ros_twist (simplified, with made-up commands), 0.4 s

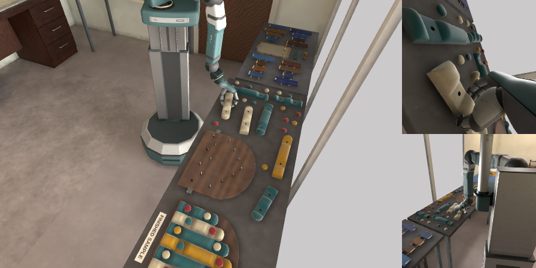R 375 382 25, 41 -6 -91, 18 98 2, 40, tips 15 19 124, 21 75 125, 4 74 125. Base. Camera 1493 226 997, -67 0 -74, -2 100 2

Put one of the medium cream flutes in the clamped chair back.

twist: {linear: {x: -0.095, y: -0.001, z: 0.116}, angular: {x: -0.01, y: -0.02, z: 0.17}}
gripper: {position: 0.026}
thumb: {thumb_x: 0.000, thumb_y: -0.003, thumb_z: 0.001}
index: {index_x: 0.000, index_y: 0.005, index_z: 0.000}
middle: {middle_x: 0.000, middle_y: 0.004, middle_z: 0.001}
cmd_vel: {linear: {x: 0.000, y: 0.000}, angular: {z: 0.000}}
